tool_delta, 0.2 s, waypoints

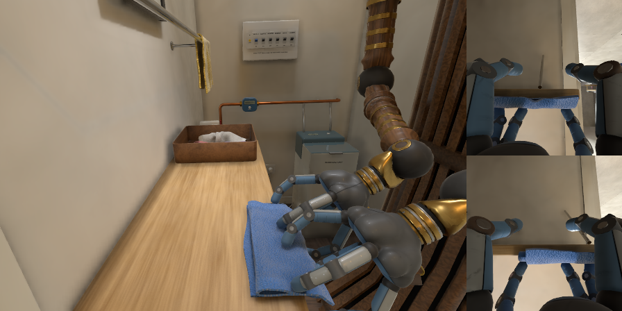R 126 355 458, -83 56 1, -41 -59 -70, 112, tips 0 -66 179, 66 0 179, 0 66 179, -66 0 179. L 123 355 310, -83 56 2, 38 59 -71, 112, tips 0 65 179, 66 0 179, 0 -66 179, -66 0 179. Base. Camera 1202, -1 36 93, 100 3 0

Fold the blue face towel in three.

R501499499500500500499t500500500i500500500m501499500r500500500 L501500499500500500499t500500500i500500500m500500500r501501500 B500500500
